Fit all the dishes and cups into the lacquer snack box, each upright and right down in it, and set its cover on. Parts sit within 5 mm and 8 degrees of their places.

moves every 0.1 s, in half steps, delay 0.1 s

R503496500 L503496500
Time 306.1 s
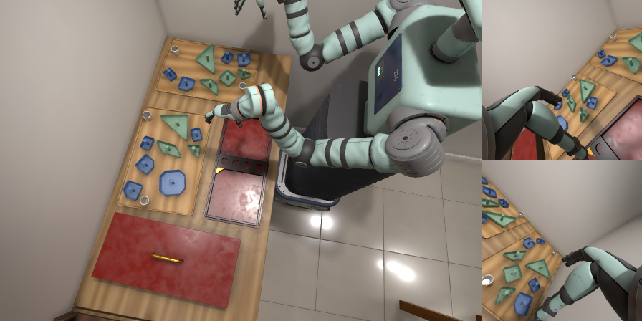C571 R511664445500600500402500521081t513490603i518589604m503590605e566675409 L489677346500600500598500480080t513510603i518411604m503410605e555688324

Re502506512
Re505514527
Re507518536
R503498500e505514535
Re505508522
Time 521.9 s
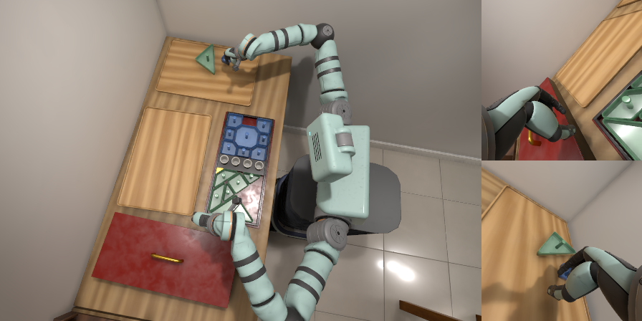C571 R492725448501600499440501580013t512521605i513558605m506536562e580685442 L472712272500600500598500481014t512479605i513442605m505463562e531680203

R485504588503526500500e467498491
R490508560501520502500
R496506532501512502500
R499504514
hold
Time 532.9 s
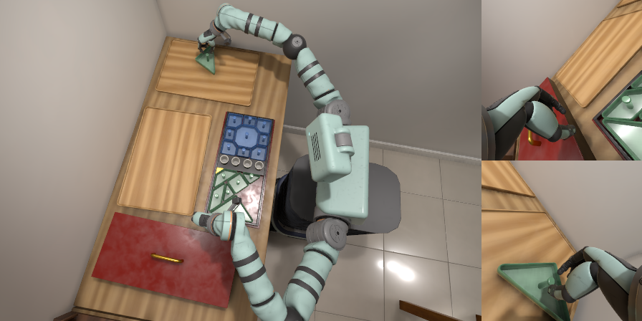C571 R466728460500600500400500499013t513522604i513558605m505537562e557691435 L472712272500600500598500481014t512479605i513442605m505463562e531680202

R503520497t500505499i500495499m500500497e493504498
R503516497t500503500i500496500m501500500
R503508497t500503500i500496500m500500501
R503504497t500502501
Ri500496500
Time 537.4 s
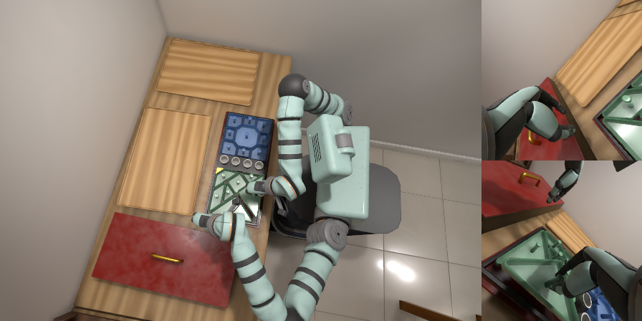C571 R514724295500600501403500524002t513528604i513549606m505537555e541656361 L472712272500600500598500481014t512479605i513442605m505463562e531680203

R504514499e491512495
Re493508501
hold
hold
hold
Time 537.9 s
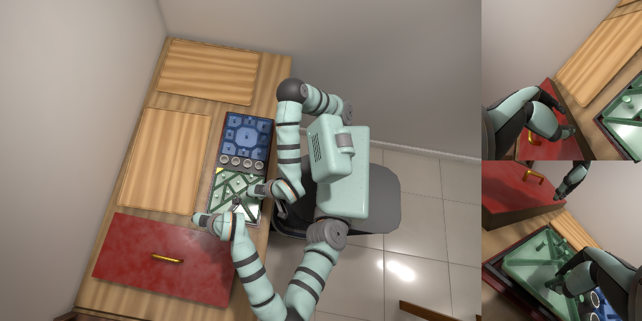C571 R515726295500600500403500523002t513528604i513549606m505537555e540656360 L472712272500600500598500481014t512479605i513442605m505463562e531680203

hold
R501496504
R502496506
R502496506
R503496503500502500500
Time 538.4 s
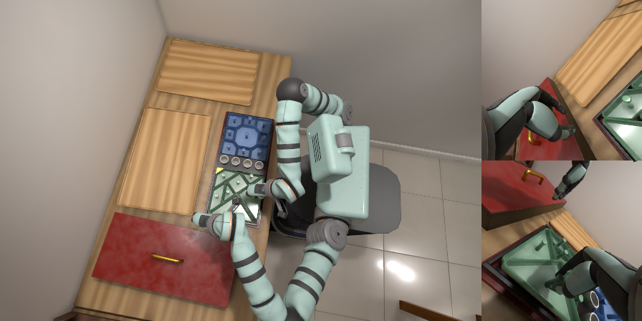C571 R514726296500600500403500523002t513528604i513549606m505537555e540656361 L472712272500600500598500481014t512479605i513442605m505463562e531680203

hold
hold
R500500503503498503500
R497504503505496506500
R498510501
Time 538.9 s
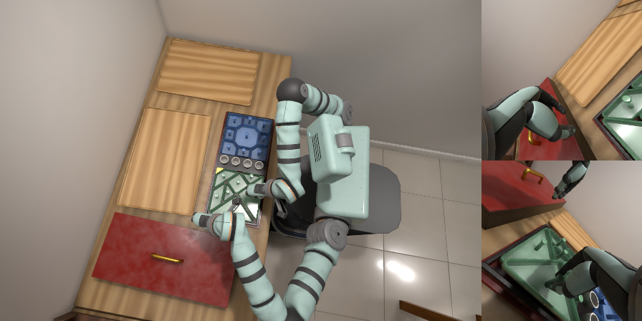C571 R514727296498600502403498523002t513528604i513549606m505537555e540657360 L472712272500600500598500481014t512479605i513442605m505463562e531680203

R503516500
R504518502
R503518503
R501514502
R503508500
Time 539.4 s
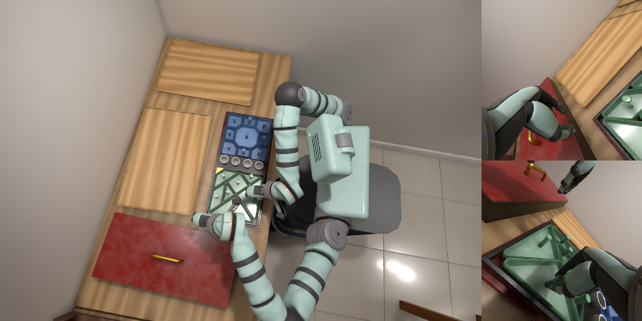C571 R513732296498600503403497522002t513528604i513549606m505537555e539659358 L472712272500600500598500481014t512479605i513442605m505463562e531680203

hold
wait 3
Lt500501500i500499501m500500501
Lt500507501i500491502m500500510
Lt500518501i502481501m499491527
Lt500526500i502475499m498467540
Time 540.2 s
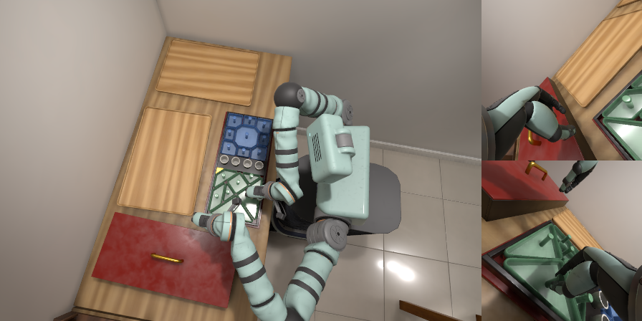C571 R514733296498600502403497522002t513529604i513549606m505537555e539659358 L472712272500600500598500481020t512483605i513436607m505464568e531680203

Lt500525498i503481498m498450532
Li504487497m500462516
Lm500478501
Lm500489499
hold
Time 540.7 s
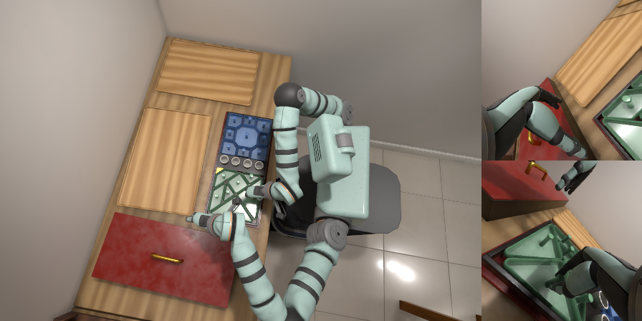C571 R514733296498600502403497522002t513529604i513549606m505537555e539659358 L472712272500600500598500481080t512510603i518414605m503416605e531680203

Li500497499m500496500
hold
Rt500505499i501495498m500500499
Rt500502500i500498500
Rt500499500i500501500m500500501
Rt500499500i500501500m500500501
Rt500498500i500502500
Rt500498500i499503500
R503498503t500494500i499507500m500500501
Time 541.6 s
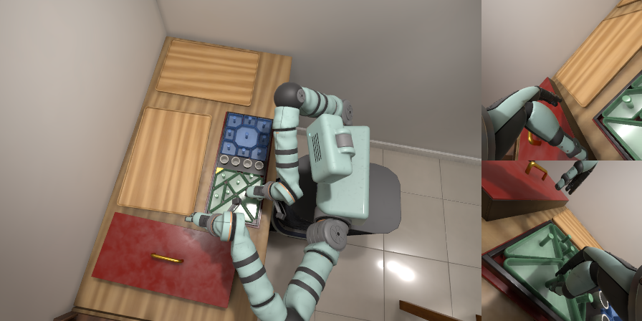C571 R514733296498600502403497522006t513526605i513551606m505537556e539659358 L472712272500600500598500481080t512511603i518412605m503411605e531680203

Rm500499503
Rm500499503
Rm500499503
Rm500499503
Rm500500502
Rm500500502
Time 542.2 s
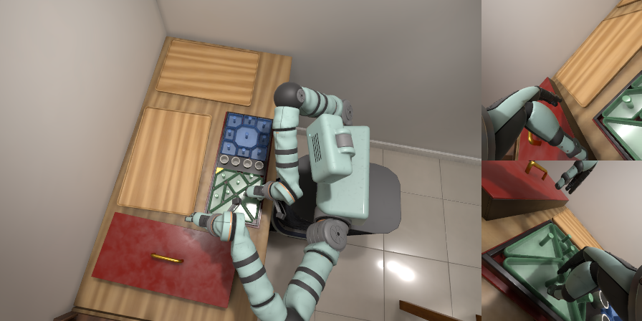C571 R514733296498600502403497522013t513521605i512557606m505536561e539659358 L472712272500600500598500481080t512511603i518412605m503411605e531680203

Rm500501501
R503496500m500501501 L501496502500498500500t500493501i500503500m500503500
R501486502m500501501 L499496498500494500500t500487501i500508500m500509500
R501474504 L495496494498488501500t500484501i500511500m500512500
R500454516500504500500 L486496486498470501500t500487500m500512500
R496438529500508500500 L475496476500452500500t500487500i500509499m500512500
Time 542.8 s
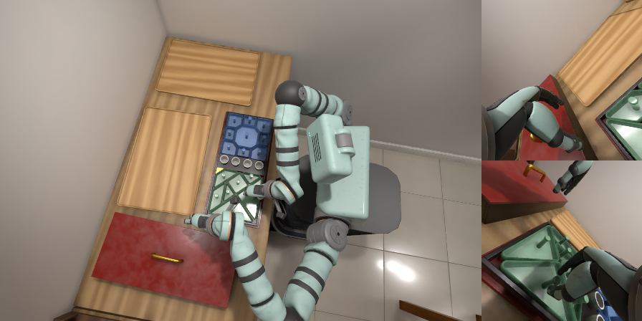C571 R513728297498600502403497524014t513521605i512558606m505536562e541656360 L469712270500600500600500494059t512495604i518424605m503422605e530679204

R492432553498512501500e517476551 L466494469500442500500t500493500i500512500m500512500
R487434576500518500500e519476567 L461496465500436500500i500504500m500505500
R486448587500520500500e521480569 L459498464497432500500t501489499i500505500
R486464590500520500500e517488567 L461496462497432500500t500499500m500502500
R487480591500522500500e514496564 L461496462498432501500t500497500i500504500
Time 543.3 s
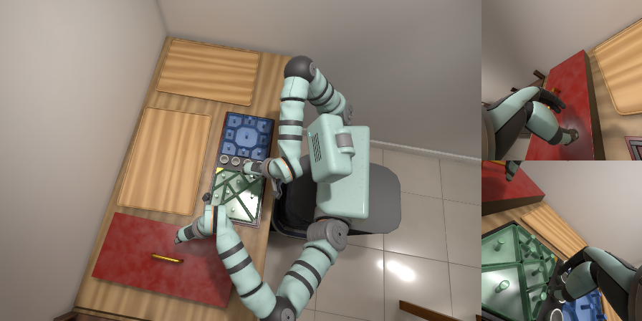C571 R510713317498600501408497539014t513521605i512558606m505537562e547649378 L458712260501600500585499552038t513483604i518434605m503431605e524675212

R487494591503522500500e513502562 L461496462498432501500t501486497i500511498m500508498
R489498590503522500500 L461496462498432501500t500501500i500502500m500504500
R490498591500522500500 L461496462498432501500
R492498593500522500500 L461494462498430501500m500499501
R494498593502522499500 L462496464498432501500
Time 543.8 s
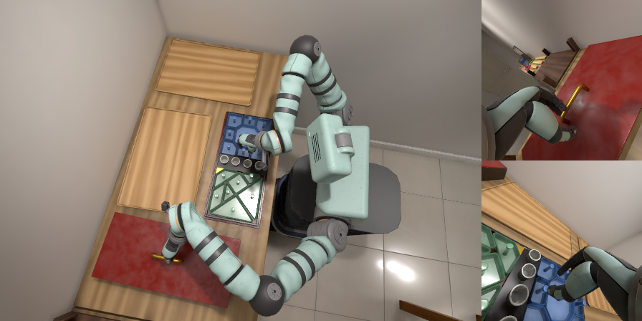C571 R506712344498600502419498558014t513521605i512558606m505537562e553650396 L445712248501600501529499596035t513484604i518437605m503437605e516671227

R496498592502522499500 L465498467498438501500
R495498590500522500500 L468500472498446501500
R495498590500520500500e514532564 L481504480498464501500
R496496592502520499500e510540565 L492504491498482501500
R499496592503522500500e519534557 L500500497498492501500
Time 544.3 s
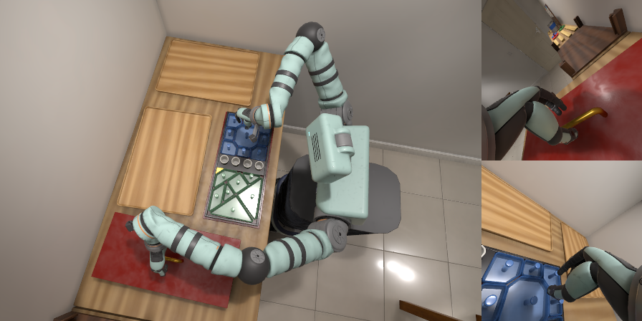C571 R504712367500600501431499572014t513521605i512558606m505537562e559656413 L439713242501600500494500600036t513485604i518437605m503436605e509673241

R502496590501522502500
R502498590500522500500
R502496590500522500500
R502498590503522500500
R503498591503520500500e523536540 L503498500
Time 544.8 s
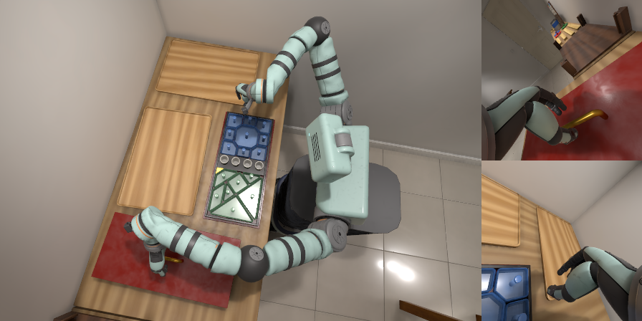C571 R504712392500600501447499585014t513521605i512558606m505537562e569663426 L439713242501600500493500600036t513485604i518437605m503436605e509673241

R505496590500520500500e523542540
R506496591500522500500
R507498590501522502500
R508496587501522502500
R509496589500522500500
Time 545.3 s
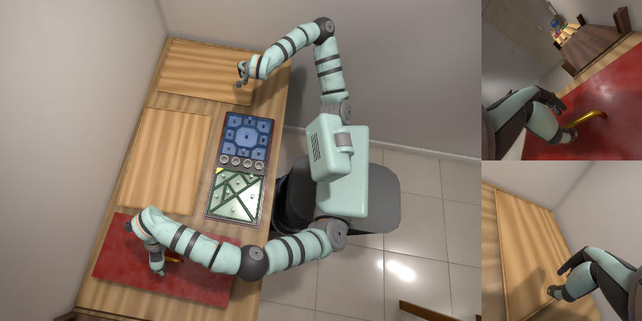C571 R506712418500600500465500594014t513521605i512558606m505537562e578673436 L439713242501600500493500600036t513485604i518437605m503436605e509673241

R511496588502520499500
R511498579503518500500
R511496569501516502500
R507496546501512502500
R505496522
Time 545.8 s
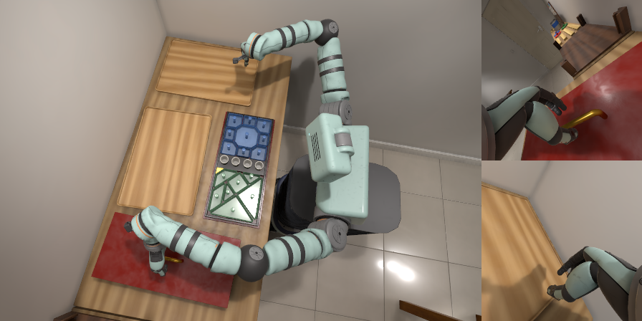C571 R508713438500600500481500598014t513521605i512558606m505537562e584678440 L439713243501600500493500600036t513485604i518437605m503436605e509673241

hold
R502496499500502500500
hold
hold
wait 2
R503494495 L504498499
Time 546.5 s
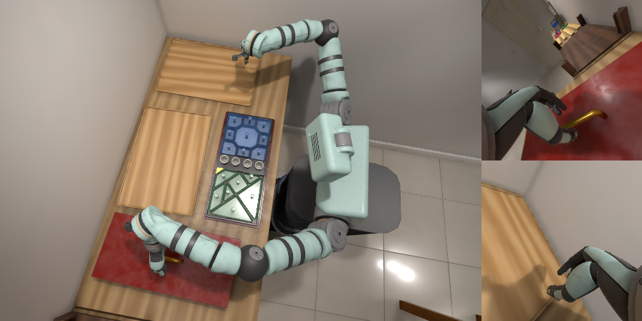C571 R508713439500600500482500598014t513521605i512558606m505537562e584678440 L439713243501600500493500600036t513485604i518437605m503436605e509673241

hold
R502496496
hold
hold
L506504498
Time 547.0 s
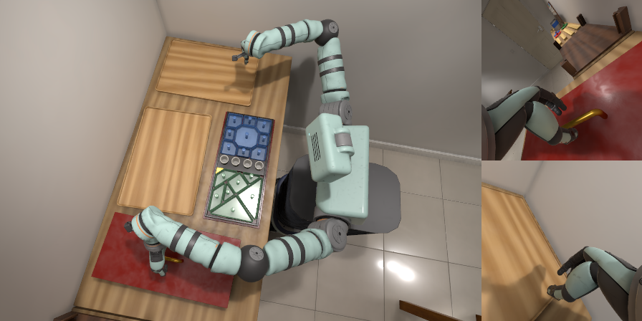C571 R508712438500600500482500598014t513521605i512558606m505537562e583678440 L439713242501600500493500600036t513485604i518437605m503436605e509673241

L506512498501502502500
L506520498
L504528499t500497500i500502500m500503500
L503530497t500496500m500501500
L503528497t501488498i500507499m500504499
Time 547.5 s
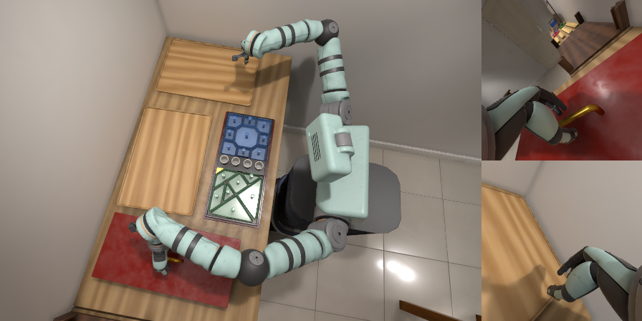C571 R508712438500600500482500598014t513521605i512558606m505537562e583678440 L440720242500600500494500600032t513483604i518438605m503438605e509675238

L503522500t500497500i500503500m500503500
L503516500t500493498i500505499m500503499
Lt499503501i500500501m500501501
L503500497t500496500i500503500m500501500
Lt501489497i500507498m500504499
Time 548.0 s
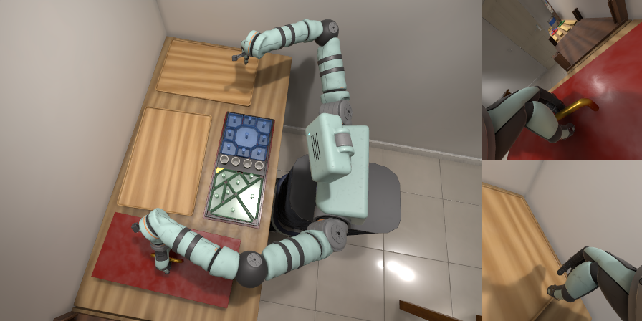C571 R508712438500600500482500598014t513521605i512558606m505537562e583678440 L439725242500600500494500600021t513476604i518444605m503441605e508677237

Lt500498501i500503500m500504500
Lt500500502i500502501m500504501
Lt499502502i500501501m500503501
Lt500497500i500504500m500505500
Lt500495500i500505500m500506500
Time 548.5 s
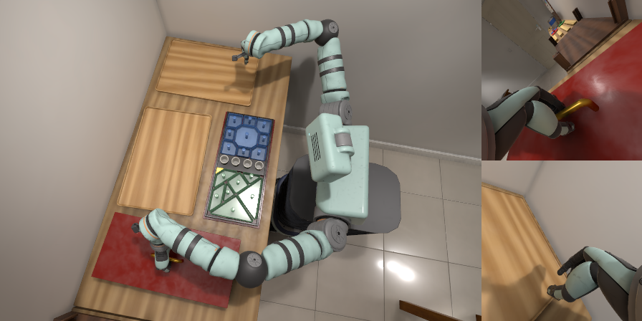C571 R508712438500600500482500598014t513521605i512558606m505537562e583678440 L439725242500600500494500600012t513473605i518448605m503447605e508677237

Lt500495500i500504500m500505500
Lt500496500i500505500m500505500
Lt500495500i500505500m500506500
Lt500495500i500505500m500506500
Lt500496499m500502499
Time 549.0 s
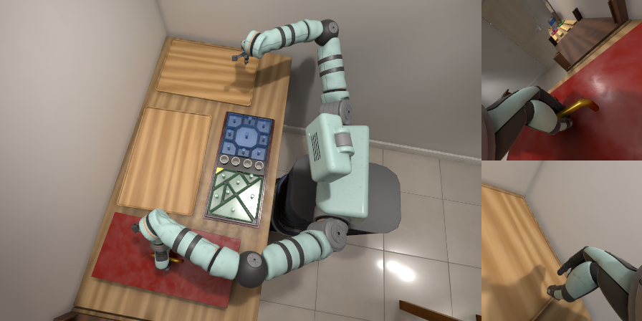C571 R508712438500600500482500598014t513521605i512558606m505537562e583678440 L439725242500600500494500600000t513466605i518455606m503456606e508677237

Lt501486494i499509496m500505497
Lt503476487i498517491m501508495
Lt504470482i498521488m501510495
Lt505472484
Lt505474485
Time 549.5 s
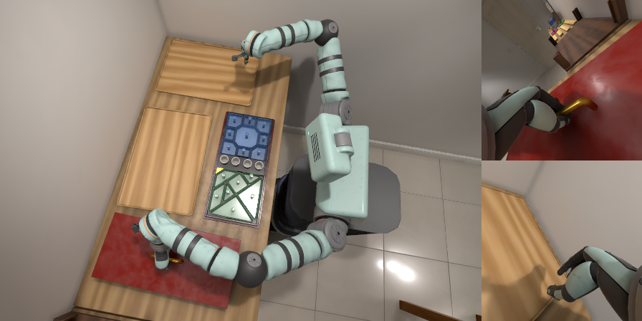C571 R508712438500600500482500598014t513521605i512558606m505537562e583678440 L439725242500600500494500600000t512461603i518458605m505459604e508677237

Lm499508495
L504492499
hold
L504492499
hold
hold
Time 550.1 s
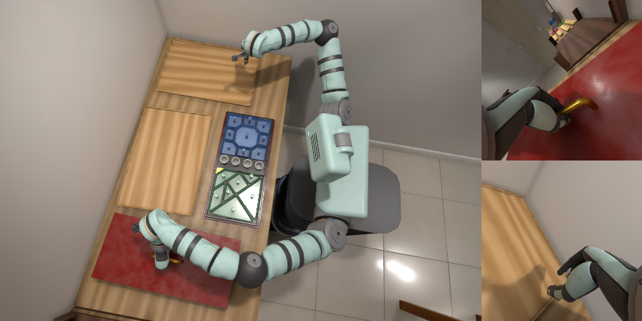C571 R508712438500600500482500598014t513521605i512558606m505537562e583678440 L440725242500600500494500600000t513461603i518457605m506460603e508676237

Lm498508495
L503486500
L503474500t505474485
L506454501
L506428501
L507412502500502500500
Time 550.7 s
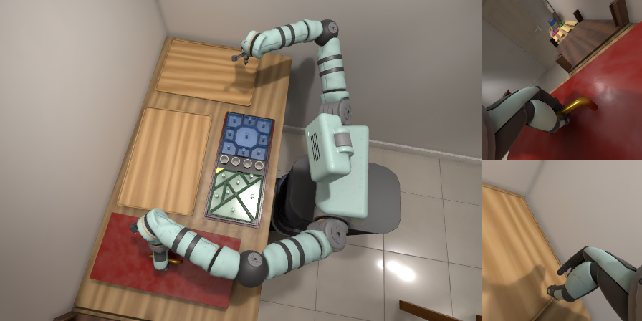C571 R508712438500600500482500598014t513521605i512558606m505537562e583678440 L439718242500600501494499600000t512461603i518458605m504460603e509673239

L509412508498504501500
L514430514498506501500
L521454522500512500500t507475486
L527474529500516500500
L533488540500520500500
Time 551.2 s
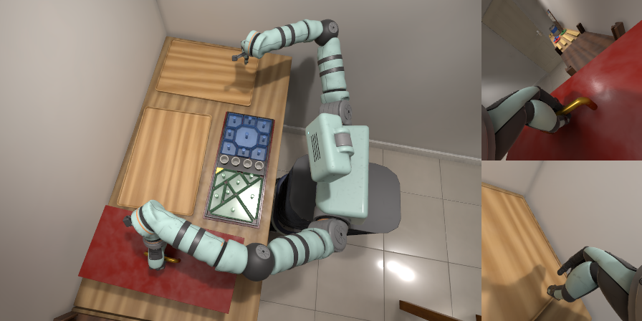C571 R508712439500600500482500598014t513521605i512558606m505537562e583678440 L442701246500600500501500600000t512461603i518457605m504460603e513666241

L541494549500526500500i498521488m501509494e519476489
L547494557500530500500e521476491
L550494563500530500500m501508495
L550496563502532499500i498521488m501507496
L551494564502534499500
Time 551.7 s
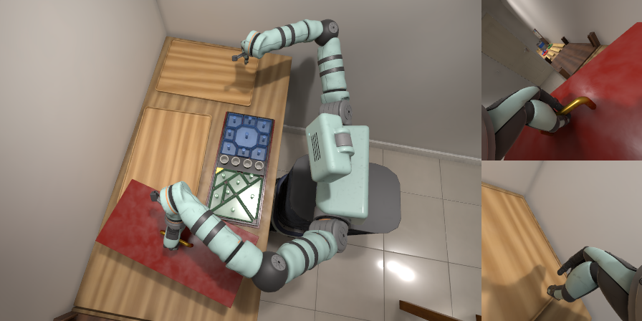C571 R508712439500600500482500598014t513521605i512558606m505537562e583678440 L455701264499600500531500595000t512461603i518457605m504461602e520659236

L551494564500534497500
L552494566502534499500m499507495
L552494566500534500500
L551494564500532500500
L551494564502532499500
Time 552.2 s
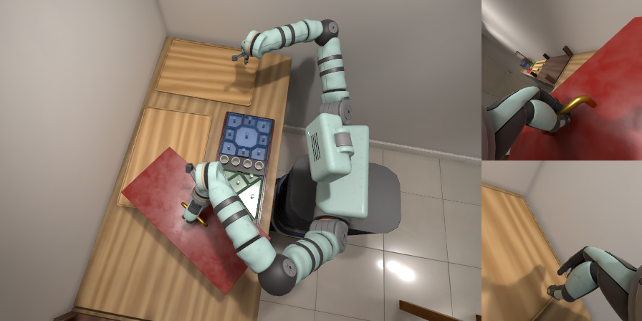C571 R508712438500600500482500598014t513521605i512558606m505537562e583678439 L468701280499600499557501582000t513461603i518457605m504462602e524656237

L552492566502534499500e493500514
L552494566502534499500
L551494564502534499500i497522487m500506496
L551494564502534499500e487506522
L551494564502534499500t506476486e485508526
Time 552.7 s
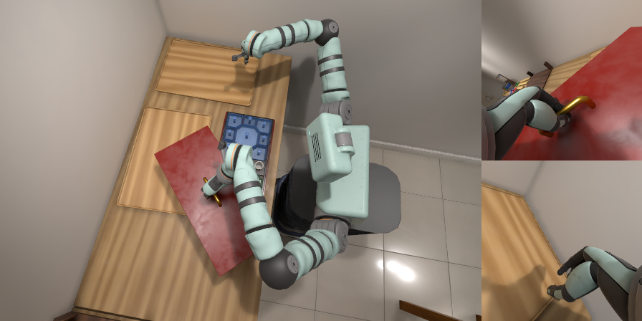C571 R508712439500600500482500598014t513521605i512558606m505537562e583678439 L481700298499600500580501559000t513460603i518457605m504462602e523655241

L550496563502532499500t507476486e487504529
L551494564500532500500
L551494564500532500500i497521488
L549494558502532499500
L545494554502530499500
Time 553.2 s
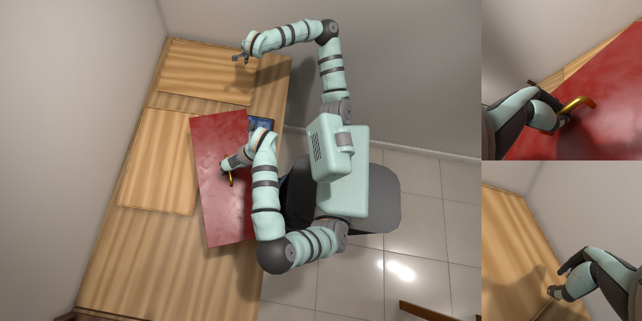C571 R508713439500600500482500598014t513521605i512558606m505537562e583678439 L496701318500600499596501529000t512460603i518457605m504462602e522654250

L536494546502524499500i497522487
L531496537502520499500
L525504526503516500500
L517518517503510500500
L511526509500506500500e477522514
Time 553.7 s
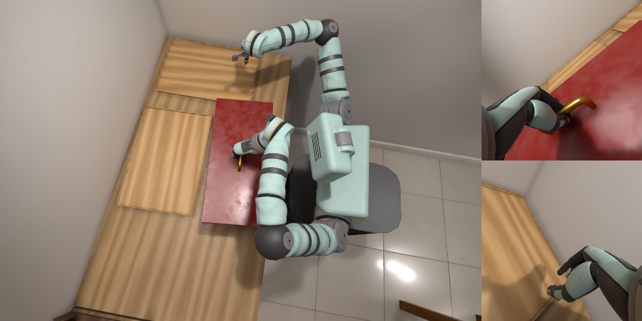C571 R508712439500600500482500598014t513521605i512558606m505537562e583678439 L504703328500600500599500511000t512460603i518457605m504462602e520655256

L505524503e479522509
L504514499t508477487e488514505
L504502499e494508502
Le497502500
hold
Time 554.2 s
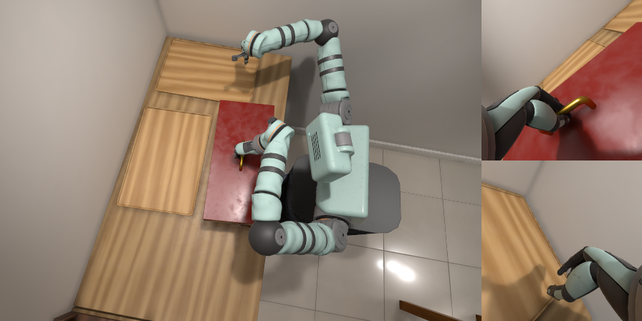C571 R508713439500600500482500598014t513521605i512558606m505537562e583678439 L504708329500600500599500510000t512460603i518457605m504462602e518657257

hold
Li497523487
hold
L499496496
Li497523486
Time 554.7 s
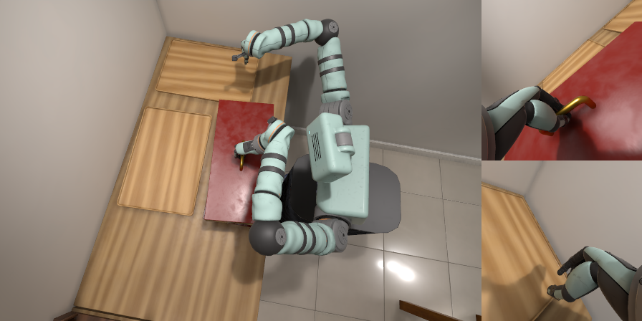C571 R508713439500600500482500598014t513521605i512558606m505537562e583678439 L504708329500600500599500510000t512460603i518457605m504462602e518657257

L500496497
hold
hold
L503494497500502500500
hold
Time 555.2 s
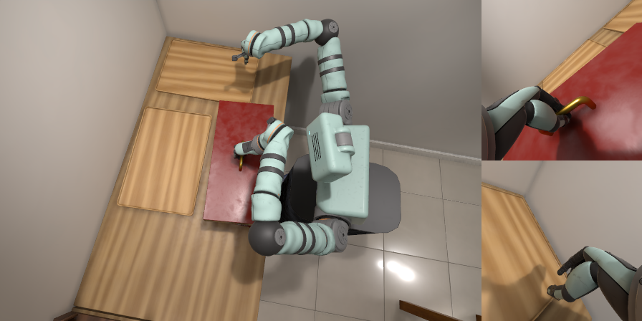C571 R508712439500600500482500598014t513521605i512558606m505537562e583678439 L504708329500600500599500510000t512460603i518458605m504462602e517657257

L504494499503502500500
L504494499503502500500
L503494497503504500500
L504494499t509477487
L506496498502504499500
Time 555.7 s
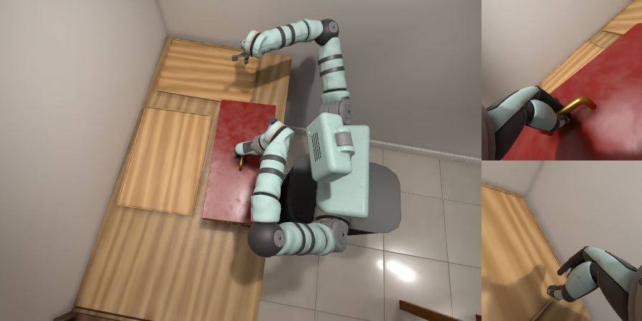C571 R508712439500600500482500598014t513521605i512558606m505537562e583678439 L504708329500600502600500507000t512460603i518458605m504462602e517658256

L506500498503504500500i497523486
L504508499
L503516497503502500500
L503524497502504499500m501506497
L503524497
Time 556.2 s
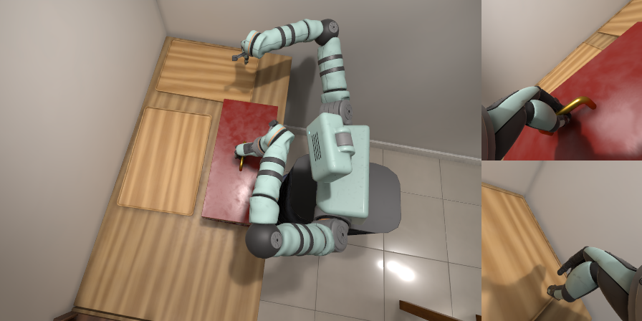C571 R508713439500600500482500598014t513521605i512558606m505537562e583678439 L505713329501600504600499504000t512460603i518458605m503462602e515661255

L503518497m501505497
L503510497
Li497524485
L502496499
R503496497
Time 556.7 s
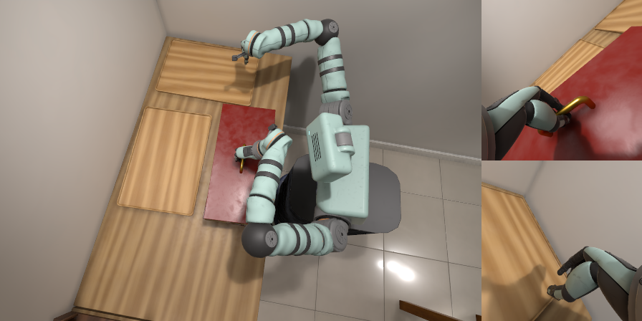C571 R508712439500600500482500598014t513521605i512558606m505537562e583678439 L505717329501600503600499504000t512460603i518458605m503462602e513662256

hold
hold
hold
hold
L502494496501502502500
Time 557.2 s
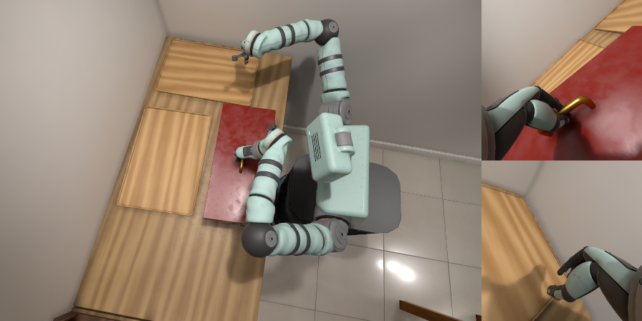C571 R508713439500600500482500598014t513521605i512558606m505537562e583678439 L505717330501600504600499504000t512460603i518458605m503462602e513662256

L502496496
L502496496500504500500
hold
L503496497502502499500
hold
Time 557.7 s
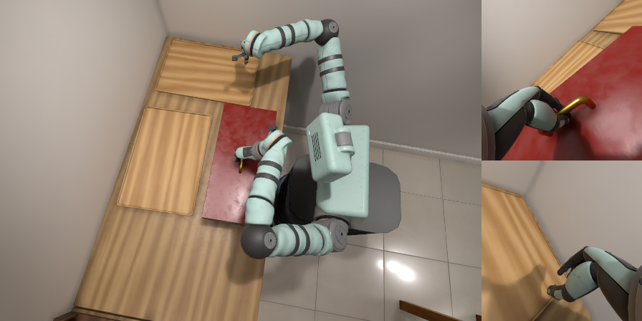C571 R508713439500600500482500598014t513521605i512558606m505537562e583678439 L505717329501600504600499501000t512460603i518458605m503462602e513663255

L502494496
hold
Lt510478488
hold
hold
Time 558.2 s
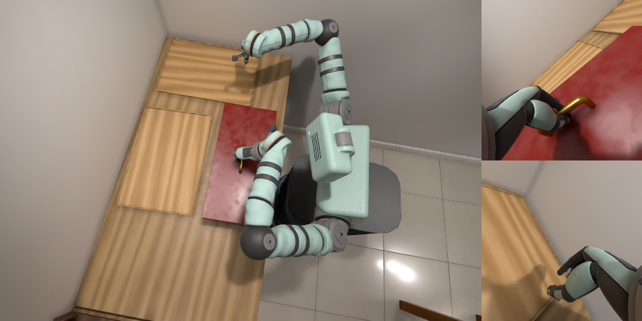C571 R508713439500600500482500598014t513521605i512558606m505537562e583678439 L505717329501600504600499501000t512460603i518458605m503462602e513664254

hold
L502494499501502502500
L503496500i497525484
L503498500
L503498500500502503500
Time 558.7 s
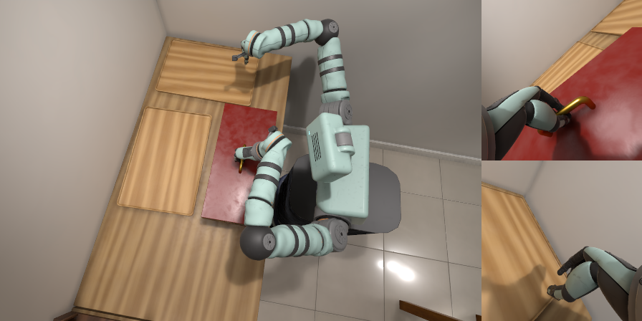C571 R508713439500600500482500598014t513521605i512558606m505537562e583678439 L505718329501600505600499500000t512461603i518458605m503462602e512664255

hold
L503496497
hold
L503500497
L503506497
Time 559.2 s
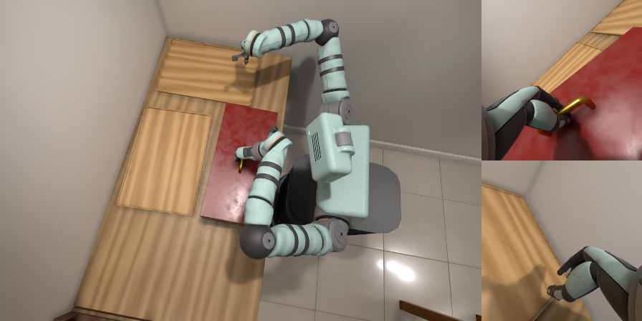C571 R508713439500600500482500598014t513521605i512558606m505537562e583678439 L505718330500600505600500499000t512461603i518458605m503462602e512664255

L503508497
L503508497
L502508496
L500506497
L502504499
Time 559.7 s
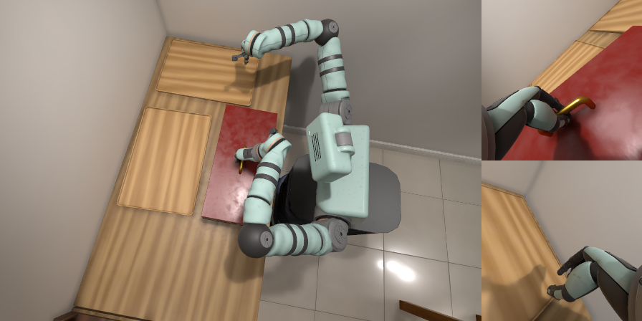C571 R508713439500600500482500598014t513521605i512558606m505537562e583678439 L505722330500600505600500499000t512461603i518458605m503462602e511666256

L503502497
hold
hold
L503500497t506488495i498514493m501503498
Lt500501500i500501500m500501500
Li500499500m500499500
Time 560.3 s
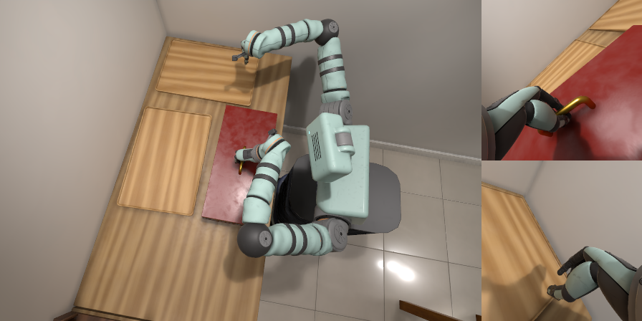C571 R508713439500600500482500598014t513521605i512558606m505537562e583678439 L505723330500600505600500499000t512461603i518458605m503462602e511666256

Lt500502500i500499500m500498500
Lt500502500i500499499m500497500
Lt500503500i500498499m499497500
Lt500511501i500492500m499491501
Lt500518502i501487501m498484503
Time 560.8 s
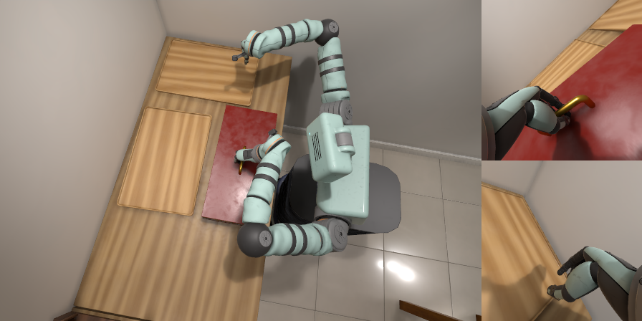C571 R508713439500600500482500598014t513521605i512558606m505537562e583678439 L505724330500600505600500499000t512465603i519452605m502458602e511666256

Lt500519502i499484501m500482503
Lt500514501m501485502
Lm502491501
hold
Lm501498500
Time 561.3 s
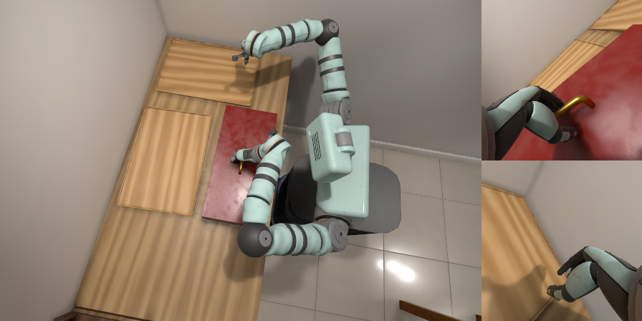C571 R508713439500600500482500598014t513521605i512558606m505537562e583678439 L505724330500600505600500499034t512484605i518437606m503438605e511666256

hold
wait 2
L500490497t500505500i500496500m500495500
L502480499t500510500i500490500m500490500
L502464496t500511500i500489500m500489500
L502444493m500492500e510488487
